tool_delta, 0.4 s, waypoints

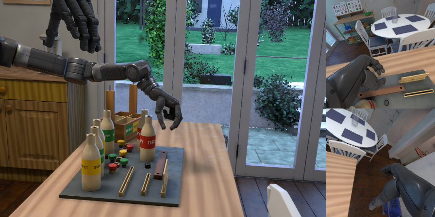R -170 34 660, 0 100 0, 85 0 -53, 96, tips 15 -12 123, 21 106 124, 4 106 125, -13 107 122, -28 104 102. L 29 324 1141, 2 90 -43, -99 -3 -10, 14, tips 14 -32 124, 23 -61 125, 6 -61 125, -10 -41 66, -21 -39 60. Base. Camera 494, 1 23 97, 100 -4 0

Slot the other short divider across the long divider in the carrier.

R499500500t500500500 L570511569494506518500t500499500i500500500m500500500r500500499l500500500 B500500500
